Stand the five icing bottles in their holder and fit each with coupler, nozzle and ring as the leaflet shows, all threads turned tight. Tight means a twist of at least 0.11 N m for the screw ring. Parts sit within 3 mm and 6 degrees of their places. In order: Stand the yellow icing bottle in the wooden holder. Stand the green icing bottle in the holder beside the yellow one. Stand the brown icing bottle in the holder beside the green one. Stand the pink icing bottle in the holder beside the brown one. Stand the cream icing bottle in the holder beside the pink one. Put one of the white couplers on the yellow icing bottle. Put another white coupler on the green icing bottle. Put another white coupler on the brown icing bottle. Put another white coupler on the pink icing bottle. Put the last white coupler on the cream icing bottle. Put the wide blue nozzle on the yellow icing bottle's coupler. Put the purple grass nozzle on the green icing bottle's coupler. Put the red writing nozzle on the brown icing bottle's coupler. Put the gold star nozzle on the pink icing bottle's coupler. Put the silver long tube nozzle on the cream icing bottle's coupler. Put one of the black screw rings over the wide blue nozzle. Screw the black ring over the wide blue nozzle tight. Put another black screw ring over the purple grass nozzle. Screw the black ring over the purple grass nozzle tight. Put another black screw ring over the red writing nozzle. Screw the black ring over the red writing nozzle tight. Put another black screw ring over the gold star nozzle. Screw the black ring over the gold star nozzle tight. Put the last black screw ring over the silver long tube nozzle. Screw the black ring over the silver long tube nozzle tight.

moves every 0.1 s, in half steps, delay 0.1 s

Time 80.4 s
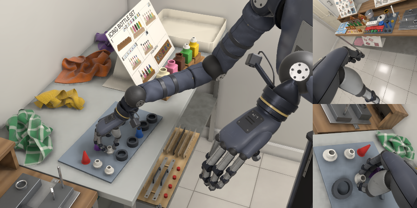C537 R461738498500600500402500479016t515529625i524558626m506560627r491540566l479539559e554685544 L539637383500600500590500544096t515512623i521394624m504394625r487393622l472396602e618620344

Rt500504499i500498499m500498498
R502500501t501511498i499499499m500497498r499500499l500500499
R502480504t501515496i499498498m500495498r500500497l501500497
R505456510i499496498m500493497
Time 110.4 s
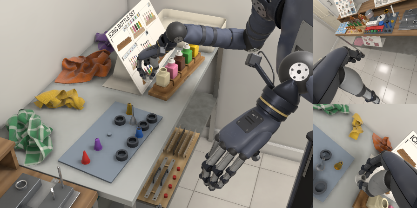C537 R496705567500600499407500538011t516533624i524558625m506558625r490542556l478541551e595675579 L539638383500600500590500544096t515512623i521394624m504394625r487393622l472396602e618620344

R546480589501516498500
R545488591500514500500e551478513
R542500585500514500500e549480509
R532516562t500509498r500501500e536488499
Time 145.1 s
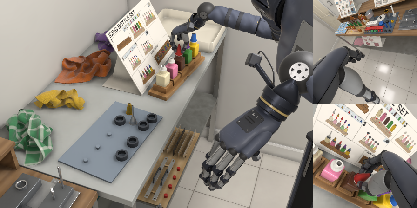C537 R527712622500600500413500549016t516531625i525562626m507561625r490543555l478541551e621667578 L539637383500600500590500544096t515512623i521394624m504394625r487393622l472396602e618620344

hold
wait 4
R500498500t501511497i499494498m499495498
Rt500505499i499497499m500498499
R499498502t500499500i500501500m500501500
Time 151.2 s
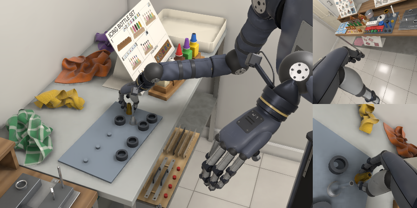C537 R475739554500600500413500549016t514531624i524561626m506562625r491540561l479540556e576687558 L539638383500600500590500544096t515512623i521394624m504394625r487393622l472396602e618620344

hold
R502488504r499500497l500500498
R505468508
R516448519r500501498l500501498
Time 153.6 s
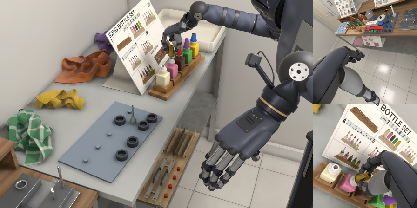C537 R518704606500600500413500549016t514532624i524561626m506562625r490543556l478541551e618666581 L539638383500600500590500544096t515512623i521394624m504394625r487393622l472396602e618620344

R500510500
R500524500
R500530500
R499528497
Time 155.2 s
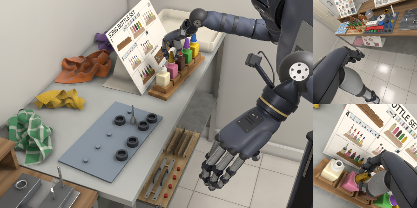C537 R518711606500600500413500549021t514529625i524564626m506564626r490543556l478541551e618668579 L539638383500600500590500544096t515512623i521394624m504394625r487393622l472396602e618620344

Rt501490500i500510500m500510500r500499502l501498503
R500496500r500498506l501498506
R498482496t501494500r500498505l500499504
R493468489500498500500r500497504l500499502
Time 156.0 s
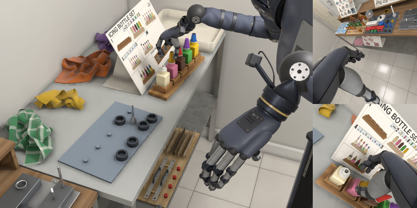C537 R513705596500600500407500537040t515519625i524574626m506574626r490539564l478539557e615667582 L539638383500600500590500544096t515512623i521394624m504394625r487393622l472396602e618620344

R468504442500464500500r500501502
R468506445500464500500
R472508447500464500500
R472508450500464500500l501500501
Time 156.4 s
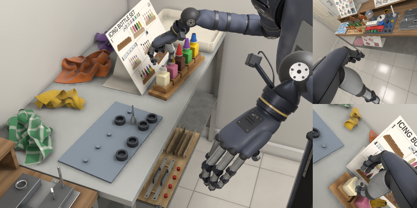C537 R506706584500600501401500511040t515519625i524574626m506574626r490540566l478539559e609665586 L539637383500600500590500544096t515512623i521394624m504394625r487393622l472396602e618620344

R474508451500466500500
R474506451497466501500
R474508451497464501500
R473508453500464500500
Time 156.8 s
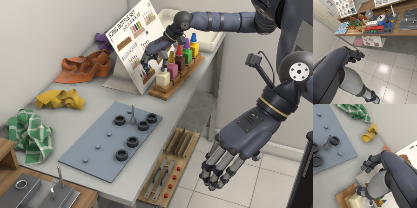C537 R500708573500600500401500484040t515519625i524574626m506574626r490540566l479539560e602662590 L539638383500600500590500544096t515512623i521394624m504394625r487393622l472396602e618620344

R473506453500466500500
R473506453500466500500
R474508451500464500500e450482516
R472508450499464502500e447482514
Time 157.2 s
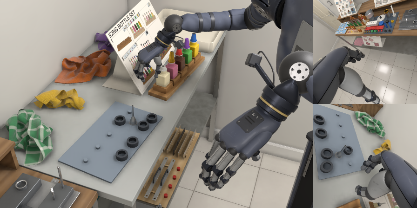C537 R494709563500600501409501458040t515519625i524574626m506574626r490540566l479539560e592659594 L539637383500600500590500544096t515512623i521394624m504394625r487393622l472396602e618620344

R472508450500466500500
R472508450498466499500
R472510447498464499500
R468512445499464502500
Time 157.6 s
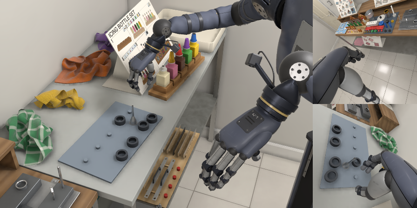C537 R488712552501600500423501436040t515519625i524574626m506574626r490540566l479539560e579656595 L539637383500600500590500544096t515512623i521394624m504394625r487393622l472396602e618620344

R468514442499466502500
R469518443500470500500
R475520454500478500500
R482520468500486500500
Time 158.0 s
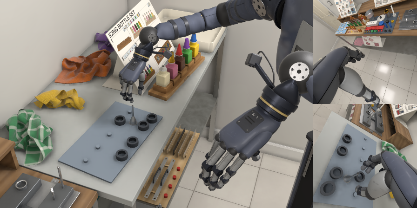C537 R481715540500600501439501420040t515519625i524574626m506574626r490540566l479539560e565657591 L539638383500600500590500544096t515512623i521394624m504394625r487393622l472396602e618620344

R492512483
R499504494
hold
hold
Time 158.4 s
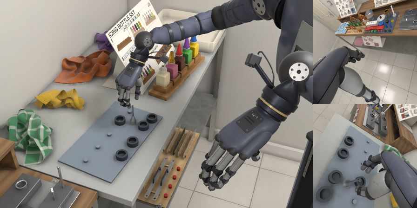C537 R480717538500600501442501419040t515519625i524574626m506574626r490540566l479539560e563658589 L539637383500600500590500544096t515512623i521394624m504394625r487393622l472396602e618620344

R502530501499500502500t500506500i500492500m500494500
R502562501
R503576499t500506500i500492500m500494500
R500570500t500506499i500492499m500494499
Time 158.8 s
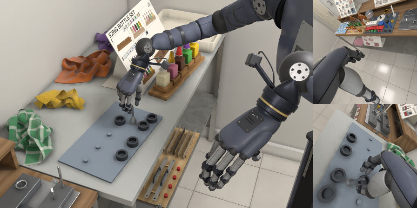C537 R480728538500600500442500419028t515525625i524567626m506569626r490540566l479539560e564663586 L539638383500600500590500544096t515512623i521394624m504394625r487393622l472396602e618620344

R500560500t500505500i500492500m500494500
R500546500500500500500t500505500i500493500m500495500
R500530500t500504500i500494500m500495500
R503518499t500505500i500493499m500495500
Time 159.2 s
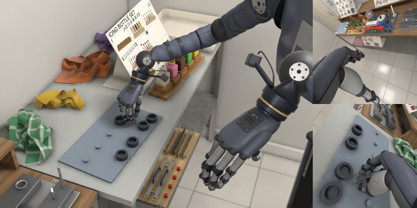C537 R480738538500600500442500419016t515530625i524559626m506562625r490540566l479539560e564668582 L539638383500600500590500544096t515512623i521394624m504394625r487393622l472396602e618620344

R502508501t500500499i500498499m500495500
Rt500505499i499497499m500499500
Rt501510497i499496498m500498498r500500498l500500498
Rt501514496i499493498m500496497r500500497
R502502504l501500497
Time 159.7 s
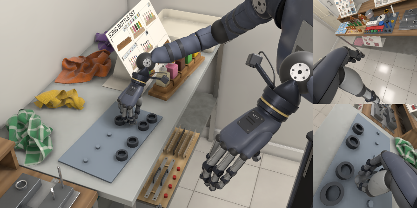C537 R480739538499600500442500419014t515530624i524557626m506561625r490540565l479539559e564668581 L539638382500600500590500544096t515512623i521394624m504394625r487393622l472396602e618620344

R505488510500504500500t501512497r500500497l501500497
R511472521500510500500m500495498r500500497
R518460532500520500500r500500497l500500498
R522458540500530500500i498495498m500494498r500500497l500500498
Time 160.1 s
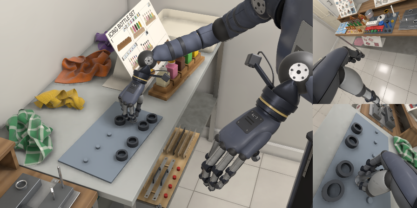C537 R481735541499600500437500422012t515531624i524556626m506562625r490540561l479539556e568665586 L539638383500600500590500544096t515512623i521394624m504394625r487393622l472396602e618620344

R524460545500536500500
R524464545498536499500t502511497r500501497l500501498
R523468543498536499500
R521472539500536500500
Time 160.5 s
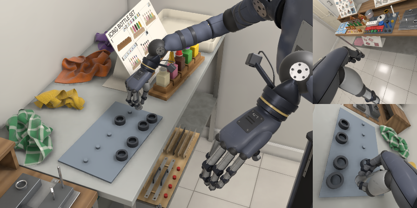C537 R487727551500600499419499441013t515531624i524556626m506561625r491540558l479540553e579660592 L539637383500600500590500544096t515512623i521394624m504394625r487393622l472396602e618620344

R521474539501536498500r499501498l500501498
R521474539501538498500
R521474539500538500500
R521474539500536500500r500502499l500501499
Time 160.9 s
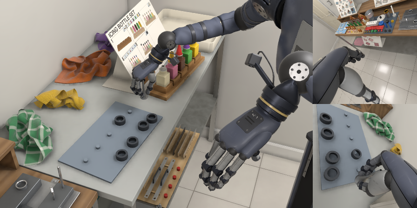C537 R491721559500600500406500466013t515531624i524556626m506561625r490541556l478541551e590662592 L539638383500600500590500544096t515512623i521394624m504394625r487393622l472396602e618620344

R521476539500536500500
R521476539501536498500
R521476539501538498500
R521474539502538501500
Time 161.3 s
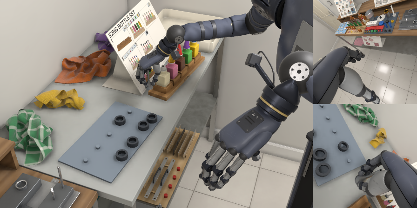C537 R496715568500600499400500493013t515531624i524556626m506561625r490543556l478542551e599665589 L539637383500600500590500544096t515512623i521394624m504394625r487393622l472396602e618620344

R522476540502536501500
R523476543500536500500
R524474545501536498500
R524474545501536498500
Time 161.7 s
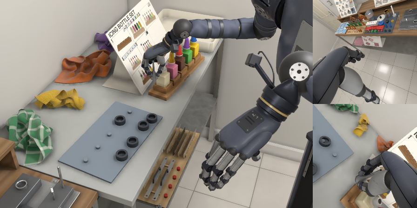C537 R501710577499600500402499521013t515531624i524556626m506561625r490543556l478542551e605668585 L539638383500600500590500544096t515512623i521394624m504394625r487393622l472396602e618620344

R525474546500536500500
R526474549500534500500
R525482544500524500500
R518492535501516498500
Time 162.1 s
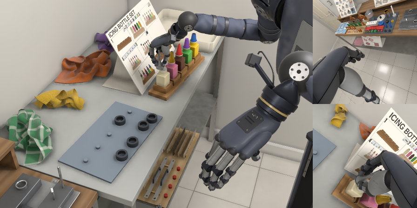C537 R506704587499600500411499545013t515531624i524556626m506561625r490543556l478542551e608669582 L539638383500600500590500544096t515512623i521394624m504394625r487393622l472396602e618620344

R509498520
R503500507500502500500
R500500500
hold
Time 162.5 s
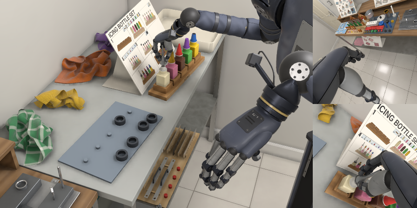C537 R508704591500600500413500550013t515531624i524556626m506561625r490543556l478542551e609669582 L539638383500600500590500544096t515512623i521394624m504394625r487393622l472396602e618620344

hold
hold
R503514499497500505500
R503528499496500510500
R503532499496500510500
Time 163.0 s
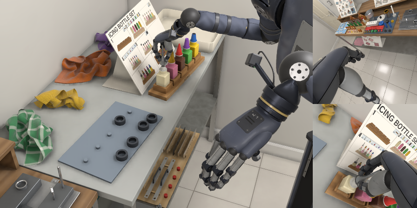C537 R508706591497600498413498550013t515531624i524556626m506561625r490543556l478542551e611670580 L539638383500600500590500544096t515512623i521394624m504394625r487393622l472396602e618620344

R503526499
R503520499
R500512500
hold
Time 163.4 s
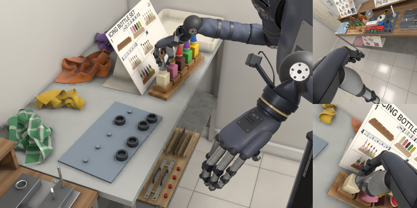C537 R509711591494600497413496550012t515531624i524556626m506561625r490543556l478542551e613672577 L539637383500600500590500544096t515512623i521394624m504394625r487393622l472396602e618620344

R500504500
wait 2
R502502501t501506499i499498499m500497499
R500500500t500501500i500499500m500499500
Rt500498500i500501500m500502500
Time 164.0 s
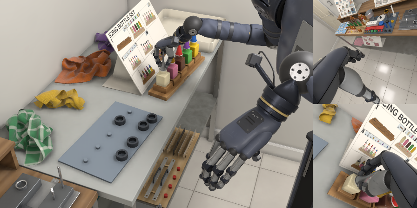C537 R508711591494600498413496550014t515531625i524556626m506562625r490543556l478542551e613672578 L539638383500600500590500544096t515512623i521394624m504394625r487393622l472396602e618620344

Rt500497500i500503500m500503500
Rt500496500i500504500m500504500
Rt500493500i500512500m500508500r500499502l500499501
Rt500486500i500518500m500515500r500497503l501497503
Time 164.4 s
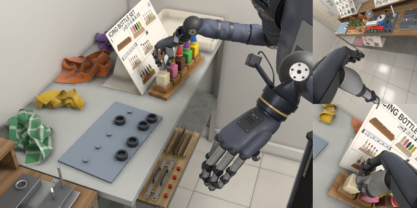C537 R508711591494600497413496550023t515526625i524561626m506566625r490543556l478542551e613672578 L539638383500600500590500544096t515512623i521394624m504394625r487393622l472396602e618620344

R502494501t500483500i500520500m500518500r500498506l500499504
R502476501t500487500i500516500m500513500r500499504l501498505
R498458499r500500503l501499506
R491452488r500500502l501499504
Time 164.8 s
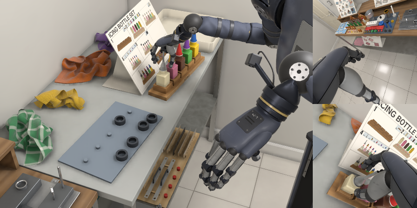C537 R508706591494600497413496550058t515510625i524582626m506583625r490541561l479539556e613671579 L539637383500600500590500544096t515512623i521394624m504394625r487393622l472396602e618620344

R481458474r500500502
R461482452r500500502l500500501
R446506436r500500502l500500501
R439526427501500498500r500500502
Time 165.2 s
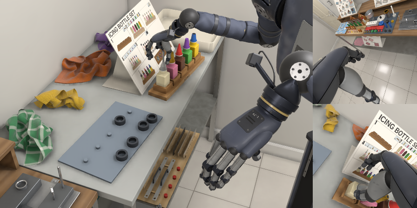C537 R501702581494600497413496550059t515509625i524583626m506584625r490541564l479539559e603673579 L539637383500600500590500544096t515512623i521394624m504394625r487393622l472396602e618620344

R439536424502500497500r500500502e429524486
R440542425502500497500
R442544426
R442546426499500497500
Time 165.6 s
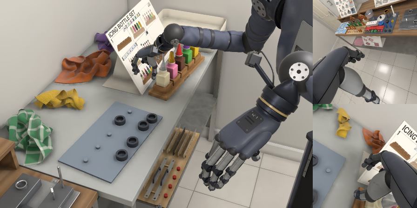C537 R488711565496600499413497550059t515509625i524583626m506584625r490540566l479539559e588679574 L539637383500600500590500544096t515512623i521394624m504394625r487393622l472396602e618620344

R442546426500500496500
R444548428
R445552429501500498500
R448554432
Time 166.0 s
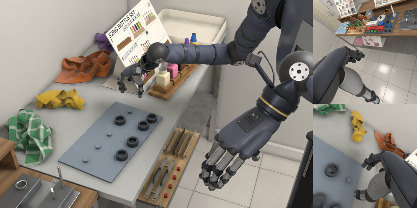C537 R475721549499600500413500550059t515509625i524583626m506584625r490540566l479539559e573684563 L539638383500600500590500544096t515512623i521394624m504394625r487393622l472396602e618620344

R452554440501500498500
R468548457
R481538474
R492522490
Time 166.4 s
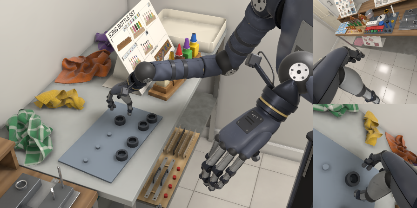C537 R467732539500600500413500550059t515509625i524583626m506584625r490540566l479539559e566687554 L539638382500600500590500544096t515512623i521394624m504394625r487393622l472396602e618620344

hold
hold
hold
R498514499t500504500i500495500m500495500
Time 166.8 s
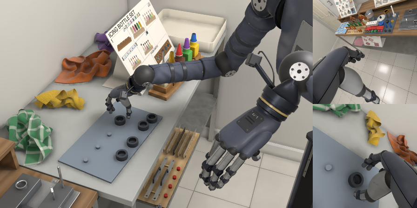C537 R467733539500600500413500550059t515509625i524583626m506584625r490540566l479539559e566687553 L539637383500600500590500544096t515512623i521394624m504394625r487393622l472396602e618620344

R498528499
R500530500t500505500m500495500
R499524502t500504500i500495500m500495500
R500518500t500504500i500494500m500495500
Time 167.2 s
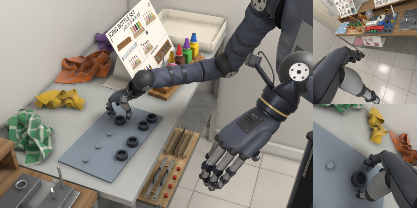C537 R467738539500600500413500550049t515514625i524578626m506578625r490540566l479539559e566687552 L539638383500600500590500544096t515512623i521394624m504394625r487393622l472396602e618620344

R500510500t500504500i500494500m500495500
R500504500t500504500i500494500m500495500
Rt500504500i500494500m500495500
Rt500505500i500494500m500495500
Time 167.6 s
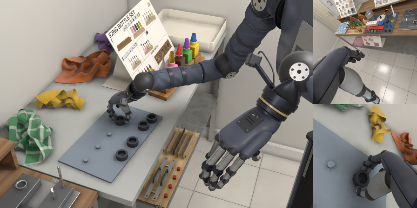C537 R467740539500600500413500550039t515518625i524571626m506572625r490540566l479539559e566687552 L539638383500600500590500544096t515512623i521394624m504394625r487393622l472396602e618620344

R500500500t500500499i500499500m500495500
R500496500t500504499i499497499m500499499
R500478500500498500500t501511498i499495498m500497498r500500499l500500499
R501454503t501517497i499492498m500495498r500500497l501500497e497492520
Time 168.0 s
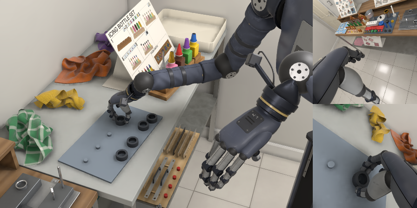C537 R467738539500600500413500549037t515518624i524569626m506570625r490540566l479539559e566687552 L539638383500600500590500544096t515512623i521394624m504394625r487393622l472396602e618620344

R505428508t501517497m500494498
R510408514i499492498r500500497
R517400522500498500500m500493498r500500497l501500497
R522400533500494500500t502515498i499491498
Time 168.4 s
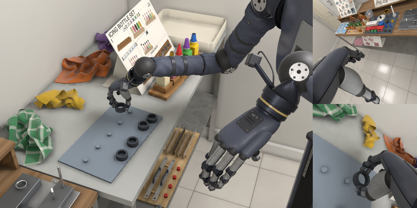C537 R469720542499600500413499549036t515519624i524569625m506570625r490540562l479539556e566685558 L539638383500600500590500544096t515512623i521394624m504394625r487393622l472396602e618620344

R530408547498490499500r500500497
R538420556498488499500r500500497l500500498
R545434568501488498500
R551446577501486498500
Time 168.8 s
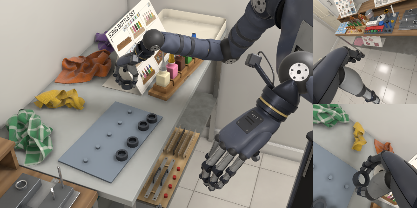C537 R477702554500600500409500541036t515519625i524569625m507570625r491540558l479539553e572680570 L539638383500600500590500544096t515512623i521394624m504394625r487393622l472396602e618620344

R555458581500486500500t502515497r499501498l500501499e563468558
R556466584500486500500
R557472587500484500500
R558474585500484500500r500501499l500501499
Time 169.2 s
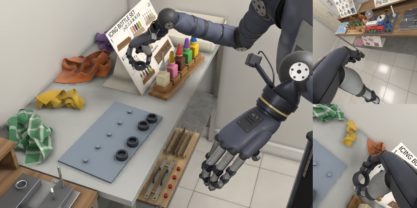C537 R489694572499600500405500530036t515519624i524569625m507570625r490541557l479540552e587673581 L539637383500600500590500544096t515512623i521394624m504394625r487393622l472396602e619620344

R559472586501484498500
R558472588501484498500
R557472587500484500500r500502499l500501499
R558474588500484500500
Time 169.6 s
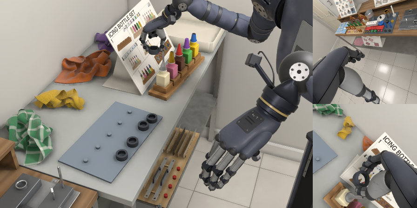C537 R502688591500600500402500519036t515519624i524569625m507570625r490542556l478541551e600668585 L539638383500600500590500544096t515512623i521394624m504394625r487393622l472396602e619620344

R559472586500482500500
R559472586500484500500
R558472585501484498500
R558474585501484498500
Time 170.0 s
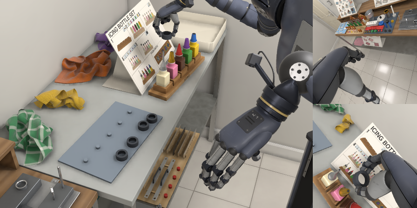C537 R515682610500600500400500506036t515519624i524569625m507570625r490543556l478542551e609662588 L539638383500600500590500544096t515512623i521394624m504394625r487393622l472396602e619620344

R557474587500484500500
R557474587500484500500
R557474587501484498500
R558478585501486498500e489480517
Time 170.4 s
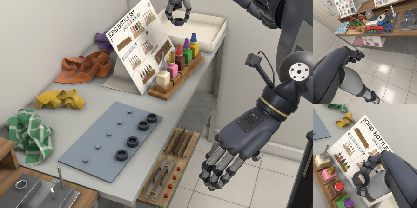C537 R528676629500600500400500494036t515519624i524569625m507570625r490543556l478542551e612656592 L539638383500600500590500544096t515512623i521394624m504394625r487393622l472396602e619620344

R557494582500488500500e479494511
R553512578500488500500e484490511
R545538568501490498500
R536558555501492498500
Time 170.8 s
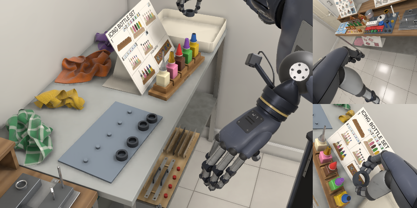C537 R539678646499600499401499485036t515519624i524569625m507570625r490543556l478542551e609654594 L539638383500600500590500544096t515512623i521394624m504394625r487393622l472396602e619620344

R528580538
R516588524
R509578512
R502558504
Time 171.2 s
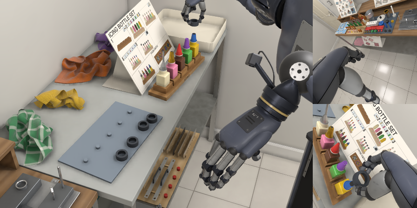C537 R543695652500600499401500483036t515519624i524569625m507570625r490543556l478542551e606656593 L539637383500600500590500544096t515512623i521394624m504394625r487393622l472396602e619620344

R500530500
R500510500
hold
hold
